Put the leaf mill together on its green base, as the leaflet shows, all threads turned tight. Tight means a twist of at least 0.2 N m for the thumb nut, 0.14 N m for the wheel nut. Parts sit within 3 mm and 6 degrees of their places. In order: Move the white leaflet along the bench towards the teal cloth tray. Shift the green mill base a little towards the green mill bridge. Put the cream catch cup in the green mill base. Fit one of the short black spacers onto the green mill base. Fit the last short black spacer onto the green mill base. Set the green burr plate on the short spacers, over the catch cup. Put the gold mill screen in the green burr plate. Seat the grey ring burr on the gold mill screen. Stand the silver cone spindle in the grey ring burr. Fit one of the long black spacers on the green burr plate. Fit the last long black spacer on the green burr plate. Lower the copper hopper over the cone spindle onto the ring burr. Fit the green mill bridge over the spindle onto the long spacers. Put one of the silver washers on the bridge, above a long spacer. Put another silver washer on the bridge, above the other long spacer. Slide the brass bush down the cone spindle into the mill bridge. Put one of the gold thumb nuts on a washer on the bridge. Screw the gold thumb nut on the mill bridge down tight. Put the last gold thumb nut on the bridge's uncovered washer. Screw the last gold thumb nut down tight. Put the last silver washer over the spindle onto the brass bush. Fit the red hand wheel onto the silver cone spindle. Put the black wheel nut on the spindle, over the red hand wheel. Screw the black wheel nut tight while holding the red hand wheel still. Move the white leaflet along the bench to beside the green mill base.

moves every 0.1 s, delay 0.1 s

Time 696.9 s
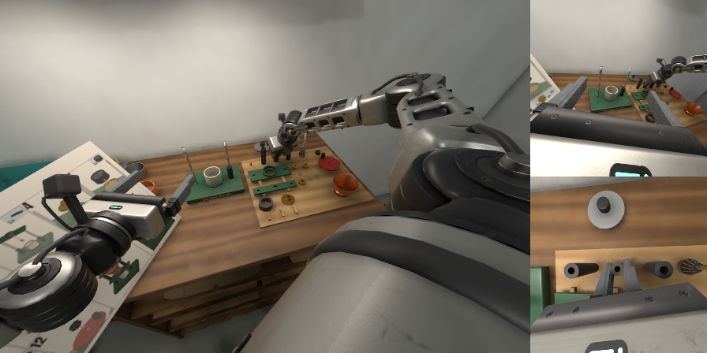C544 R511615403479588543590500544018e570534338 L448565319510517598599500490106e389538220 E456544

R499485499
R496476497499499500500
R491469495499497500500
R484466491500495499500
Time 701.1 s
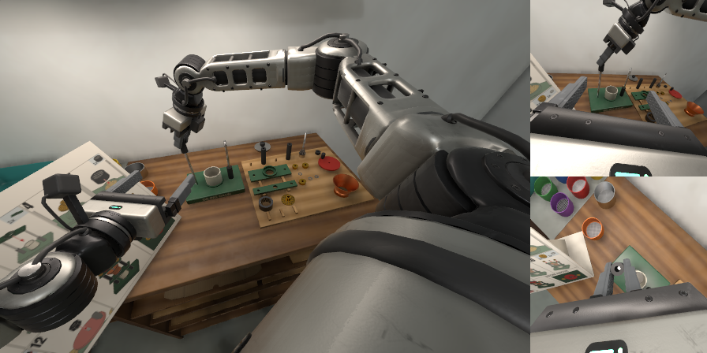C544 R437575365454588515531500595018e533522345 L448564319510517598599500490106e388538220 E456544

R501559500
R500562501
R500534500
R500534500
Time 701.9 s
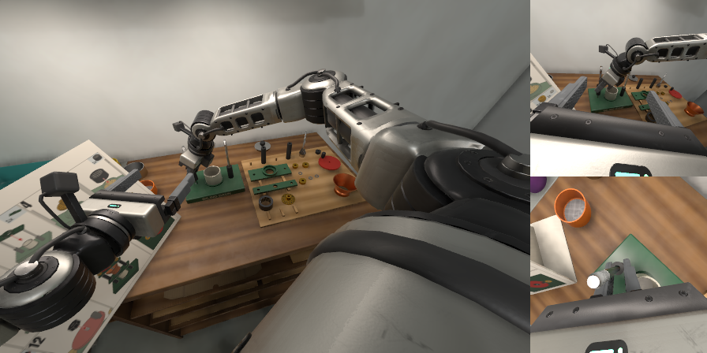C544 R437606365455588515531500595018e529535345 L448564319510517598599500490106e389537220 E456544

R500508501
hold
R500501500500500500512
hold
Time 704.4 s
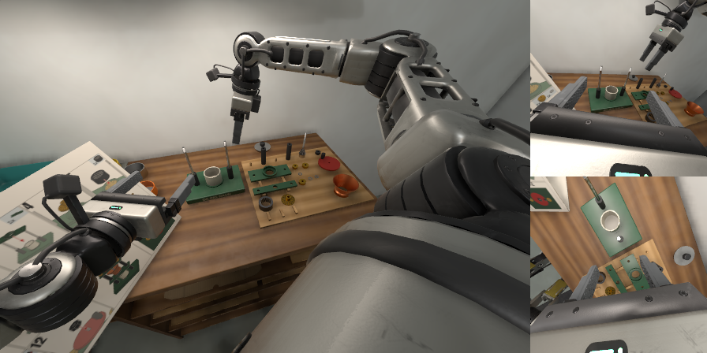C544 R481572371478598500498500600072e559521342 L448565319510517598599499490106e389538220 E456544

R533526513501491492500
R530531511501492493500
R527538510501492493500
R524543509501493494500
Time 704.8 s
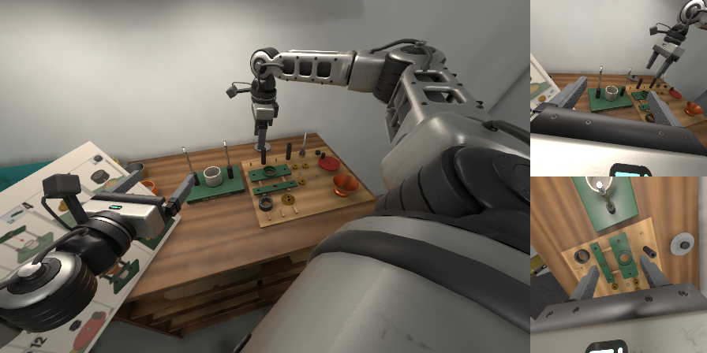C544 R496583377491600499483500599072e563524341 L448565319510517598599500490106e389538220 E456544

R519546507501494495500
R514545506502495496500
R505538503
R498530500500499499500
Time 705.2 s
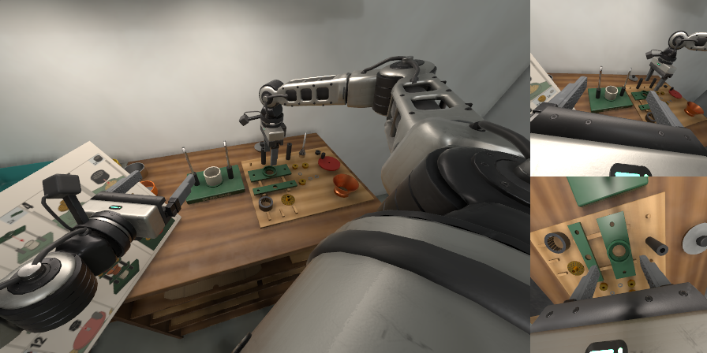C544 R505602380499600500474500596072e563530341 L448565319510517598599500490106e389538220 E456544

R496517499
hold
hold
hold
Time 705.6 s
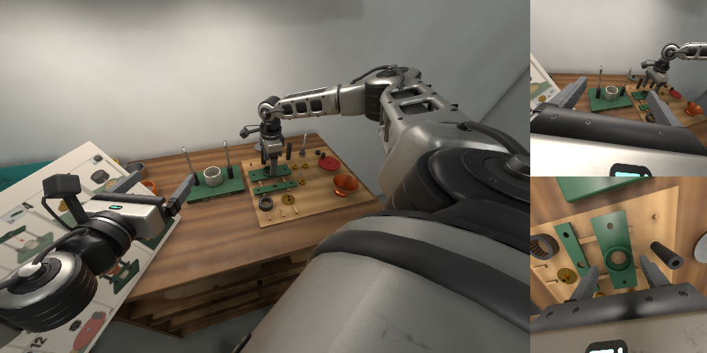C544 R504611380500600500473500596072e560532342 L448565319510517598599500490106e389538220 E456544

R500505500
R500511500
R501517500e496502501
R500520500
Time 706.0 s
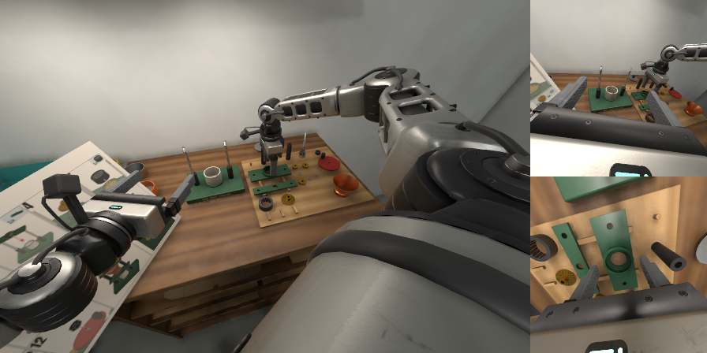C544 R504613380500600500473500596072e560533342 L448565319510517598599500490106e389538220 E456544

R500515500
R501509499
R500504499
hold
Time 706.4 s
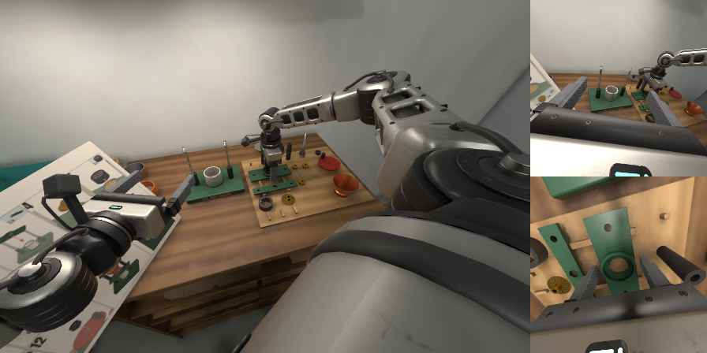C544 R504619380500600500473500596072e558534342 L448565319510517598599500490106e389538220 E456544

hold
R500500500501500500460
R500500500501500500460
R500500500500500500460
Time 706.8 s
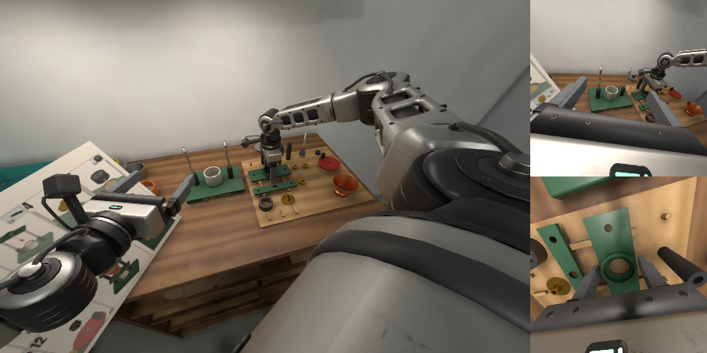C544 R504620380500600501473499596057e558534342 L448565319510517598599500490106e389538220 E456544

R500500500500500500490
R500498500500500500490
R500490500500500500490
R499478500
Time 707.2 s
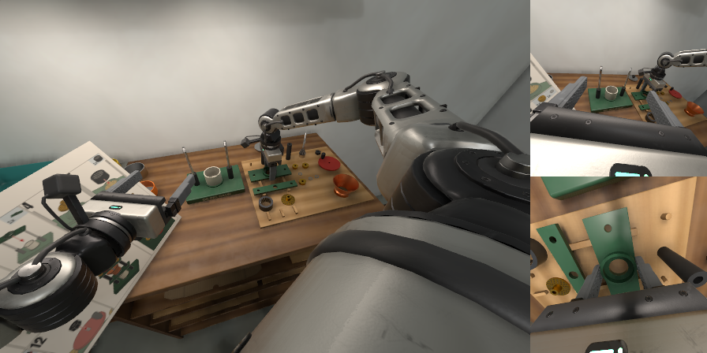C544 R504620380500600500473500596057e558534342 L448565319510517598599500490106e389538220 E456544

R494464499
R489453499
R486448498
R485448497
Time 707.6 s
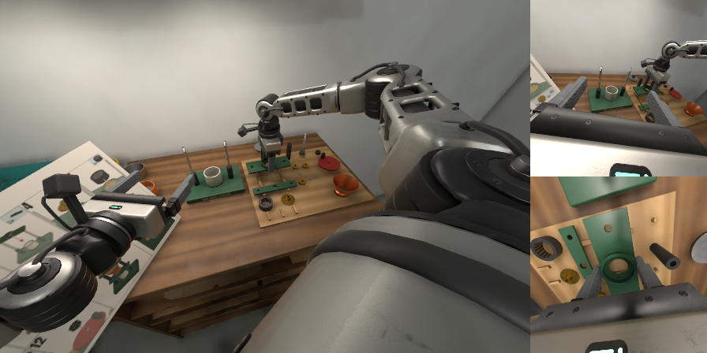C544 R502606379500600500473500596057e560530342 L448565319510517598599500490106e389538220 E456544

R485448496e494482501
R484449496
R483452496
R482456496
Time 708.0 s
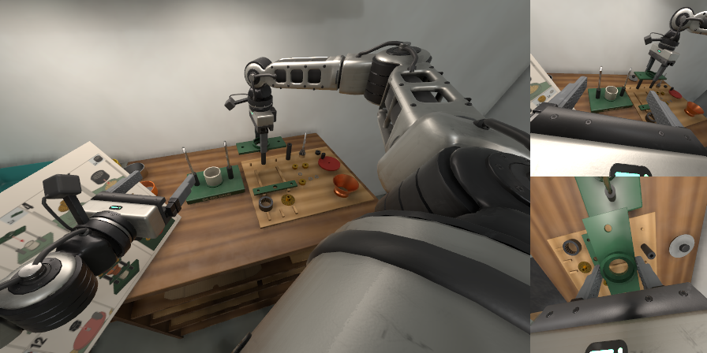C544 R495584378500600500473500596057e558523342 L448565319510517598599500490106e389538220 E456544

R478463495
R473472493
R467482493
R463491492
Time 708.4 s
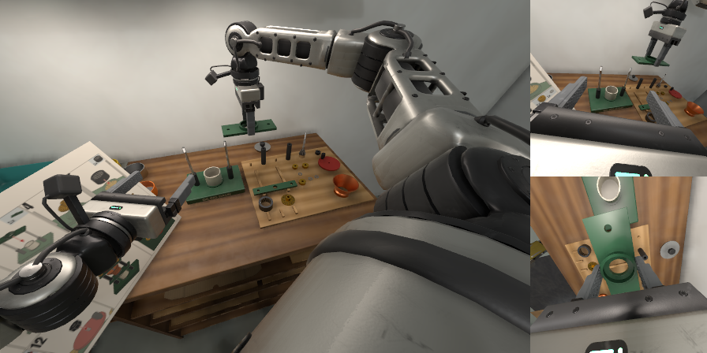C544 R484567375500600500473500596057e547517344 L448565319510517598599500490106e389538220 E456544

R458500491500499500500e463495501
R455507490e460496499
R453511489
R455513489
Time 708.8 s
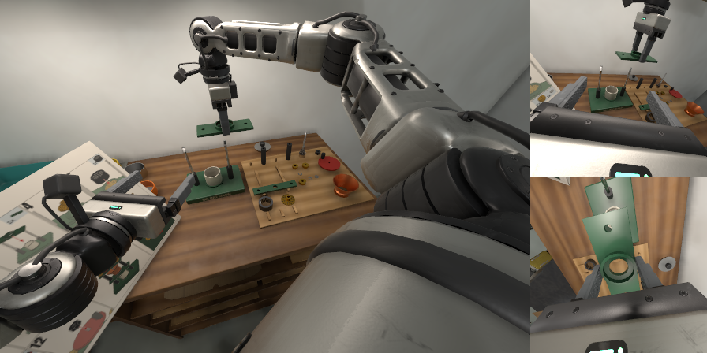C544 R467568372500600500472500596057e534516344 L448565319510517598599499490106e389538220 E456544

R468515493
R484515497
R495509499
hold
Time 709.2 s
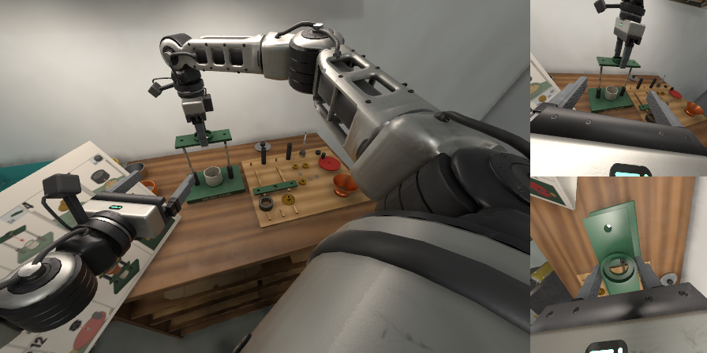C544 R453576368500600500472500596057e520519342 L448565319510517598599500490106e389538220 E456544

hold
R501498500
hold
hold
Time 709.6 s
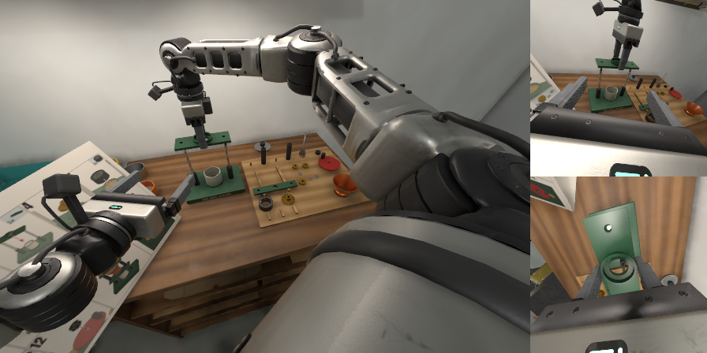C544 R453576368500600500472500596057e520519342 L448565319510517598599500490106e389538220 E456544

hold
R501498500
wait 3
R500499499
R500501499
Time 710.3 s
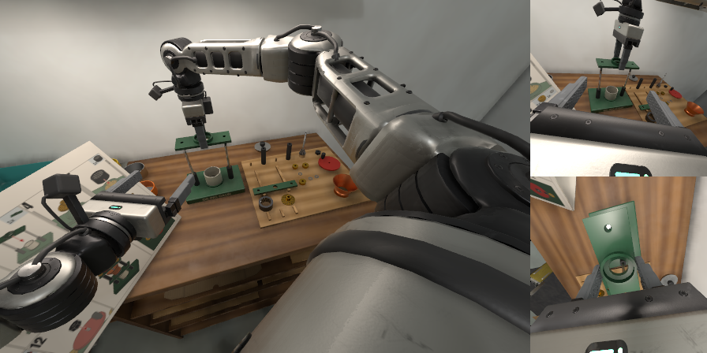C544 R453576369500600500472500596057e521519342 L448565319510517598599499490106e389538220 E456544

R500503500
R499504500
R499503500
R500501499
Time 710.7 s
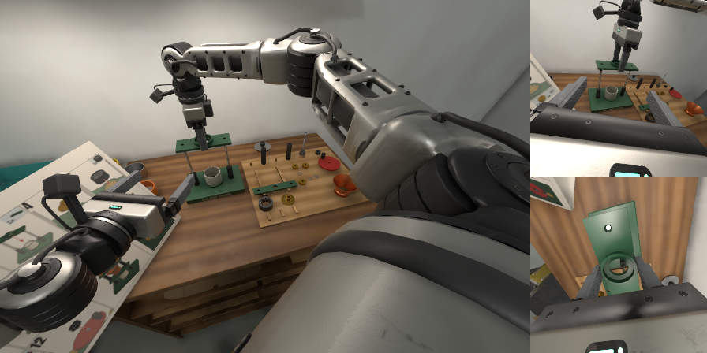C544 R453578368500600500472500596057e520520342 L448565319510517598599499490106e389538220 E456544

R500500499
hold
R500498500
hold
R500499500
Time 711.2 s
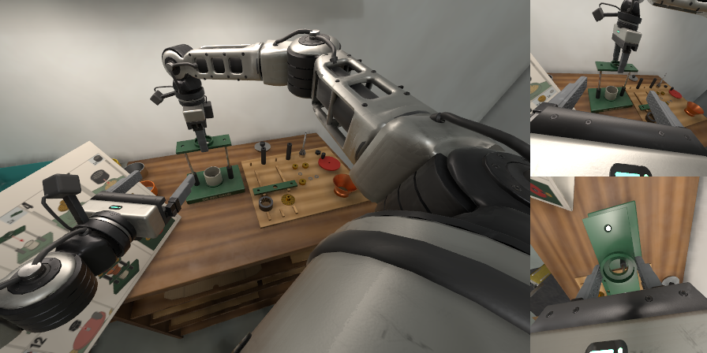C544 R453579368500600500472500596057e520520342 L448565319510517598599499490106e389538220 E456544

R500505500
R500514499
R500524499
R500531500
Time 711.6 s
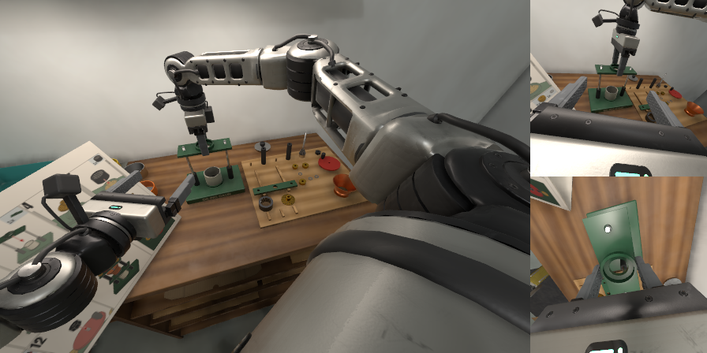C544 R453583368500600500472500596057e520522343 L448565319510517598599500490106e389538220 E456544

R500536500
R500534500
R500528500
R500522500
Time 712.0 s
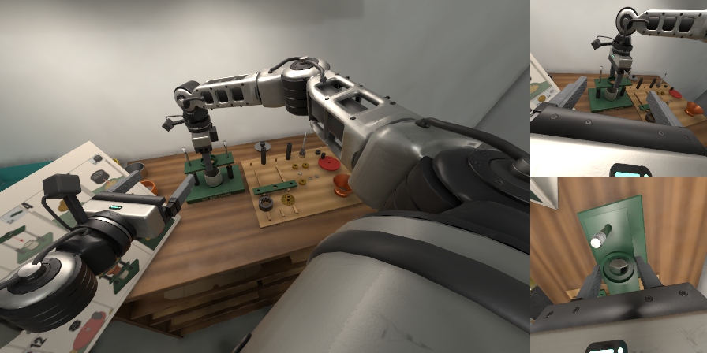C544 R453599368500600500472500596057e519529343 L448565319510517598599499490106e389538220 E456544

R500514500
R500507499
R501502499
hold
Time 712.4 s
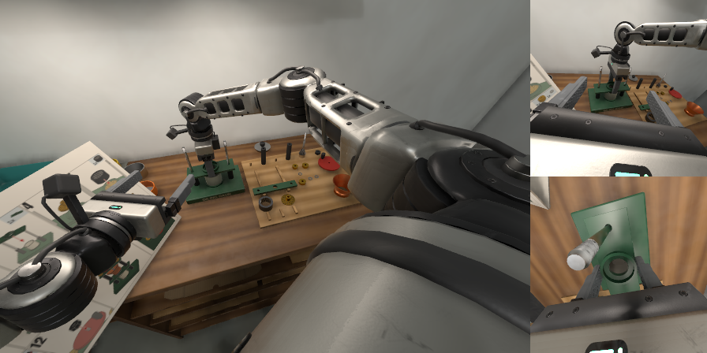C544 R453605369499600500472500596057e518533343 L448564319510517598599500490106e389538220 E456544

hold
R501502500500500498510
hold
hold
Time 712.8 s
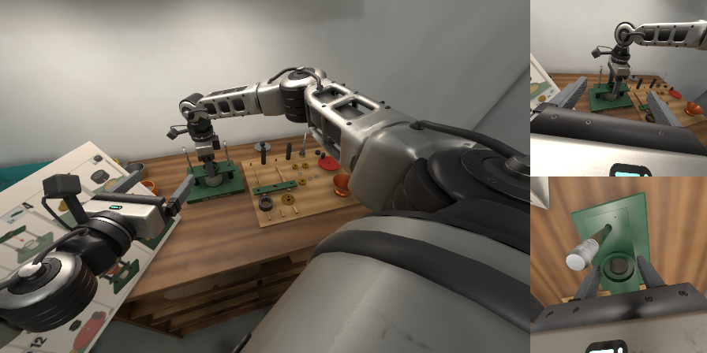C544 R453605368499600500472500596067e519533343 L448565319510517598599500490106e389538220 E456544

R500500500
R500499500
R500493500
R500484500
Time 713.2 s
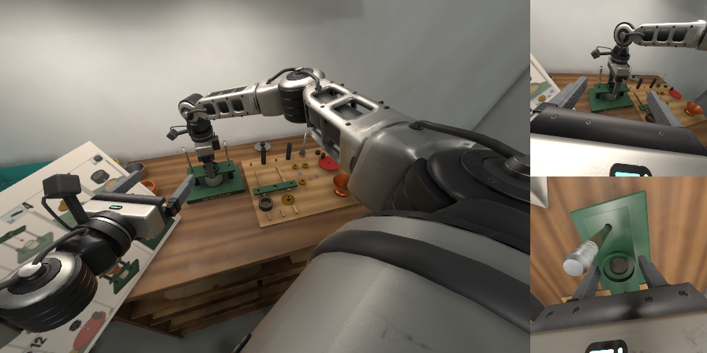C544 R453605368500600500472500596067e518533343 L448565319510517598599500490106e389538220 E456544

R499474500
R500467500
R500463500
R501463500
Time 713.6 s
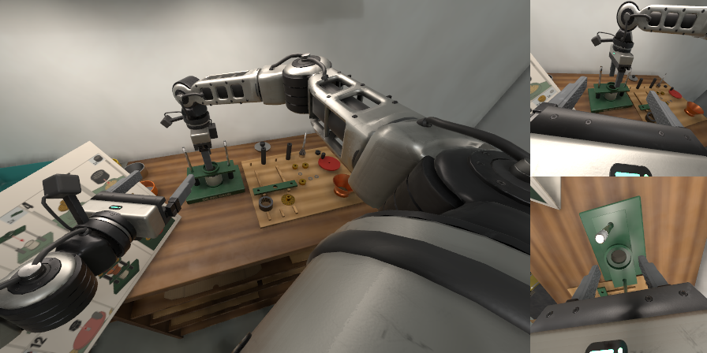C544 R453593368500600500472500596067e519528343 L448565319510517598599500490106e389538220 E456544

R505465498500502501500
R511468496500504503464e520481502
R521471493499507505500
R530475490498510506500
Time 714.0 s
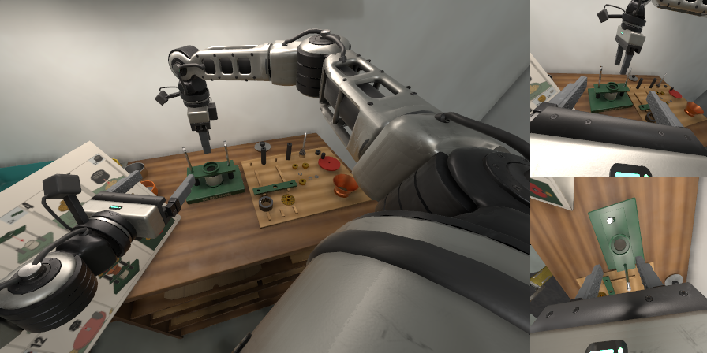C544 R456578367497600500476499597043e525520344 L448565319510517598599499490106e389538220 E456544

R536482488498512507500
R538490487499513508500
R539500486499513508500
R538508487499513508500
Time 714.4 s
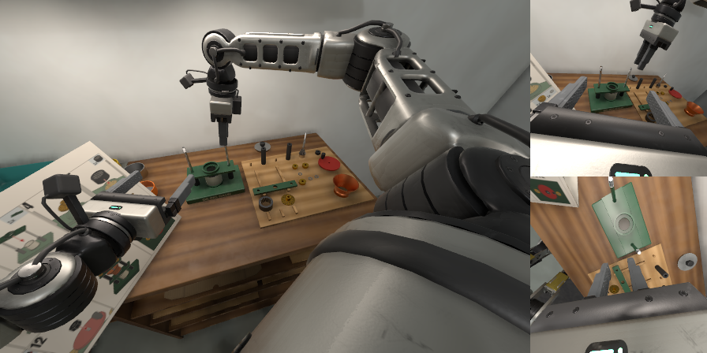C544 R472571362485599501495499600031e547518344 L448565319510517598599499490106e389538220 E456544

R537517488499513508500
R536525488500512507500
R536530489501512507500
R536531489501512507500
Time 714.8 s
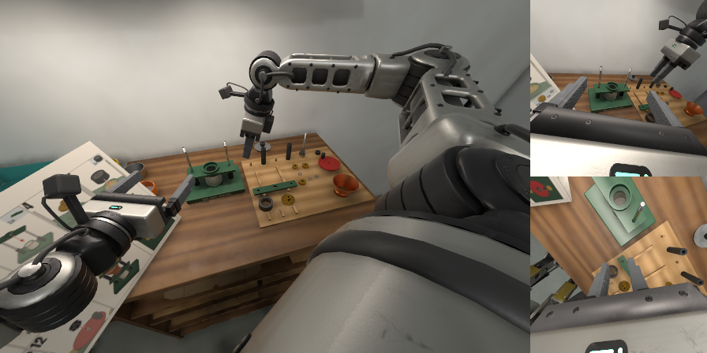C544 R489579356474596505514499599031e570525338 L448565319510517598599499490106e389538220 E456544

R536531489501512507500
R536531489501512508500
R536531490502512507500
R536531490503512507500e534507460
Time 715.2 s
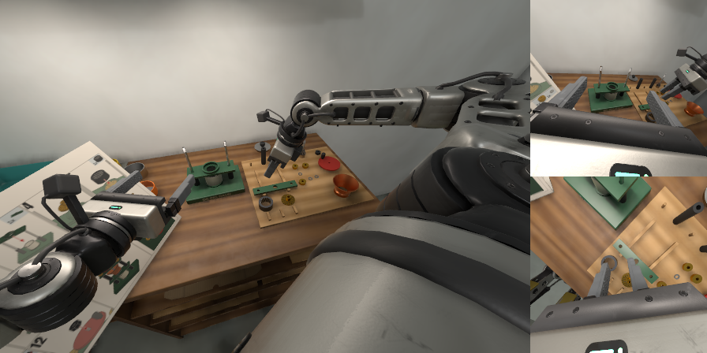C544 R505593352464593512533500595031e590531324 L448565319510517598599500490106e389538220 E456544

R536531490503512507500e529508459
R535529490503511507500
R528523492503509505500
R520517494502507503500
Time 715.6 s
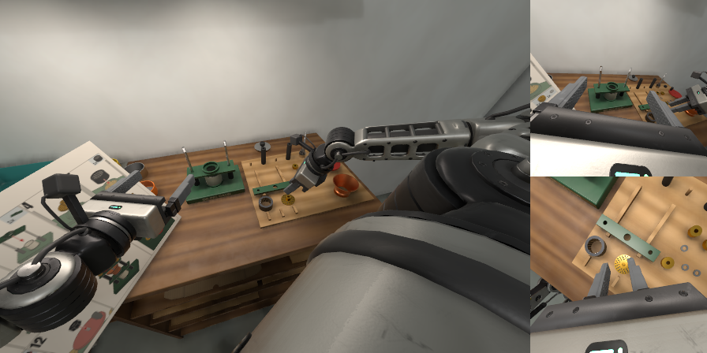C544 R521607347458587525550499587031e605534304 L448564319510517598599500490106e388538220 E456544

R510509497
hold
hold
R500500500
R500500500500501500500
